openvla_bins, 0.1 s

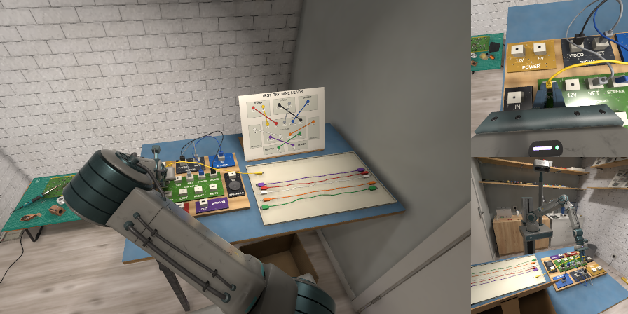R -289 87 912, -11 21 97, 98 -13 14, 11. Base. Head -16 43. Camera 1549, 0 -73 -68

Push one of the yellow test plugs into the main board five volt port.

128 128 128 128 128 128 0 128 128 128 128 128
